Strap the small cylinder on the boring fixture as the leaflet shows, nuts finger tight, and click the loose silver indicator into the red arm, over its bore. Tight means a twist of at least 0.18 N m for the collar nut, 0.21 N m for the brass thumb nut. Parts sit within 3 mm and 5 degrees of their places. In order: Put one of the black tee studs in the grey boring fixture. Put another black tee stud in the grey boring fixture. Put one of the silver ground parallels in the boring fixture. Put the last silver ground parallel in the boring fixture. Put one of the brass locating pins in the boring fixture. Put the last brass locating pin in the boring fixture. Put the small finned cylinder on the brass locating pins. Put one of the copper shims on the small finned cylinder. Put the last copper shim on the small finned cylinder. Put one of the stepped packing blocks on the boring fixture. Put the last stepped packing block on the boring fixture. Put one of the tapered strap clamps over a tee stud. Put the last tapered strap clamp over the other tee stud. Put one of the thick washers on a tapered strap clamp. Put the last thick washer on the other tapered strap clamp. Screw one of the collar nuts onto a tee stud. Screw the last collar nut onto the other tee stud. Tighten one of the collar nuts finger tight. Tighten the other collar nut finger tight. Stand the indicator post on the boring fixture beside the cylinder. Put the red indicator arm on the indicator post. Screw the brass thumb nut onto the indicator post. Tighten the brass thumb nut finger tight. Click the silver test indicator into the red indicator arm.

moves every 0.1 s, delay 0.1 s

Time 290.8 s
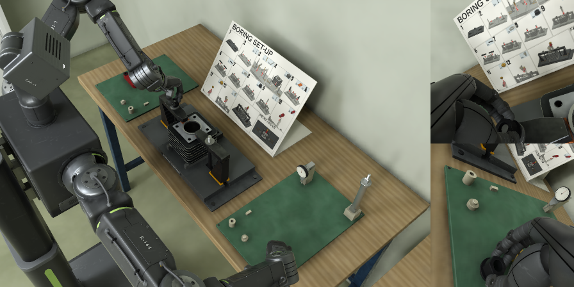C550 R543784380500600500512500599017t512525604i521555605m505554605r492533551l482533546e486708322 L472750503507600498450502414014t513476604i520453605m505447605r492464547l482465543e407668525

R499487500
hold
hold
Rm500499500r500501499l500501499
hold
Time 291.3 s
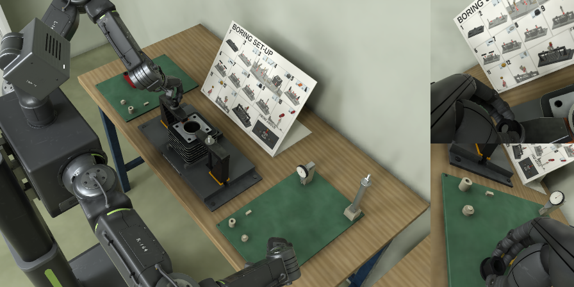C550 R544781380500600500512500599017t512525604i521555605m505554605r492534550l482534545e485708321 L472750503507600499450502414014t513476604i520453605m505447605r492464547l482465543e407668525

hold
R496493505500498500500
R493486511500496500500
R488474523500491500500
R483465534500486500500
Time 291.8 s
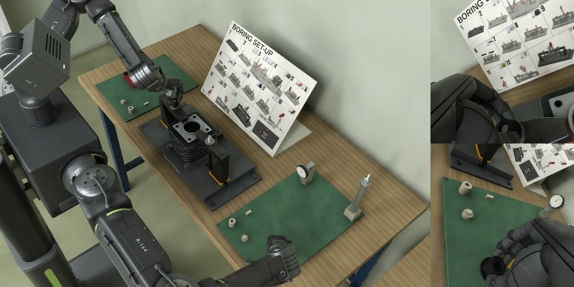C550 R542776384500600500507500600017t512525604i521555605m505554605r492534549l482534544e485708321 L472750503507600499450502414014t513476604i520453605m505447605r492464547l482465543e407668525

R477461545500482500500
R474461552500479500500t502508499i499494499m500497499r500501499
R471465557500479500500
R469469560500478500500t502509498l500501499
R468473562500479500500i498493498r500501499e529492526
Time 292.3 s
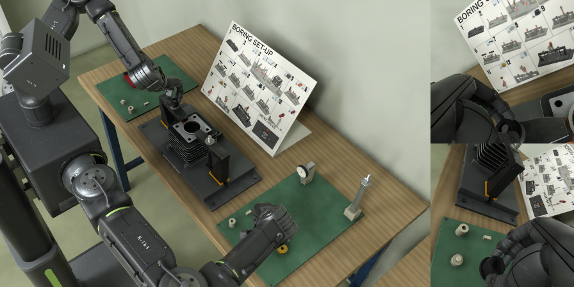C550 R533764402500600499483501599016t513525605i521555606m505553605r492535549l482534544e490707326 L472750503507600499450502414014t513476604i520453605m505447605r492464547l482465543e407668525

R467475562500479500500e531488531 Le502499500
R468475563501479500500r500501499l500500499
R468475563501479500500t501508498
R468476562501479500500t501509498
R467476563500479500500 Lt499491498
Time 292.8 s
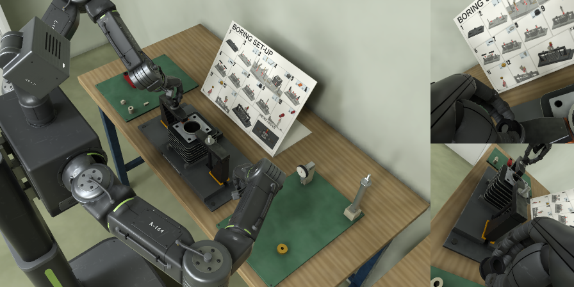C550 R521755425501600499456501590016t513525605i520555606m505553605r492536548l481535543e503702339 L472750503507600499450502414014t513476604i520453605m505447605r492464547l482465543e407667525

R467476563500479500500e530482555
R467476564500479500500
R467477563501479500500
R467477563501479500500
R468479561501480500500
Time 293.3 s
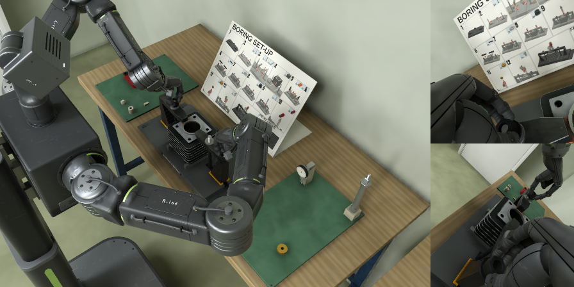C550 R509746450501600499433501574016t513525605i520555606m505553605r492536548l481535543e513696362 L472750503507600499450502414014t513477604i520453605m505447605r492464547l482465543e407667525

R470482557501481500500e511490566
R477493543501486500500e506493550
R485504528501491500500
R492508513
Rt500509497r499500499
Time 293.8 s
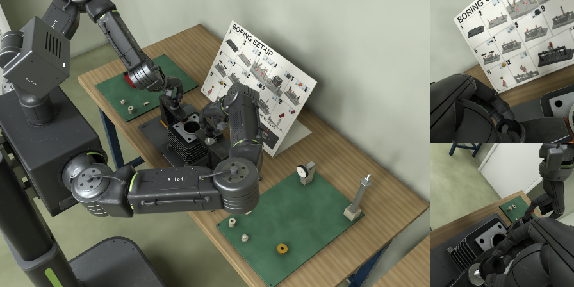C550 R501744465501600500420501560016t513525605i520555606m505553605r492536548l481535543e516693380 L472750503507600498450502414014t513477604i520453605m505447605r492464547l482465543e407667525

Rt500507498m500499500
hold
Rr500500501l501500501
Rt502507498
hold
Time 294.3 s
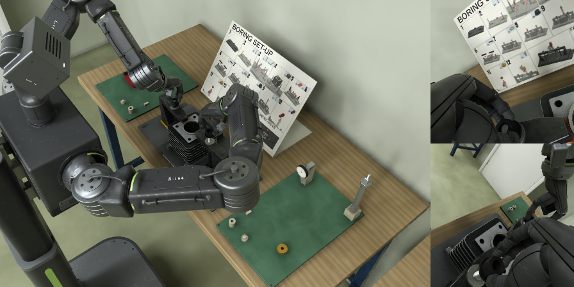C550 R500745466501600500420500560016t512525604i520555606m505553605r491536548l482535543e516694380 L472750503507600498450502414014t513477604i520453605m505447605r492464547l482465543e407667525

hold
R499500500
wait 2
R499500500500498500500
R499501500499496501500
R499502501499494502500
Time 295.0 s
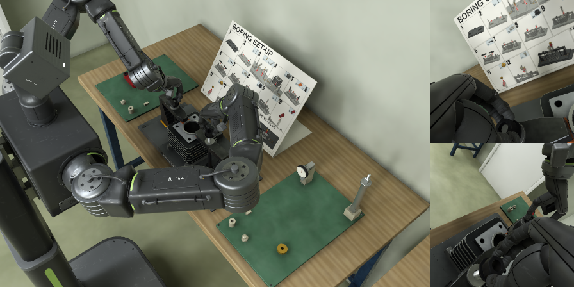C550 R501745466501600500420500560016t512525604i520555606m505553605r491536548l482535544e516694381 L472750503507600498450502414014t513477604i520453605m505447605r492464547l482465543e407667525

R499502501499494503500
R499503501500494502500
R500504501
R499506500
R499507500
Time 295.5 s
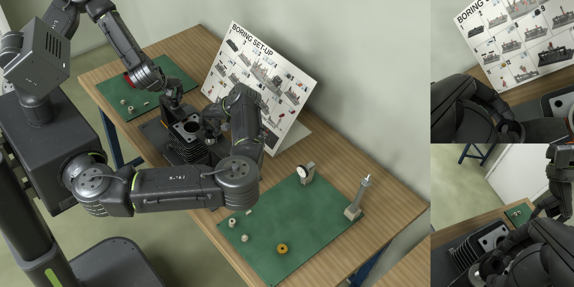C550 R501746466498600500416498554016t512525604i520555606m505553605r491536548l482535544e516696383 L472750503507600498450502414014t513477604i520453605m505447605r492464547l482465543e407667525

R499507500
R499507500
R499507500
R499507500
R499506500
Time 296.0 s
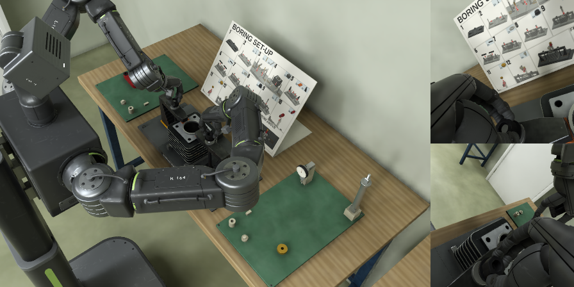C550 R501750466498600500415498553016t512525604i520555606m505553605r491536548l482535544e516697383 L472750503507600498450502414014t513477604i520453605m505447605r492464547l482465543e407667525

hold
hold
hold
R497500499500507499500 L497501500501507504500
R496500499500516498500 L496501500502514507500e496496500
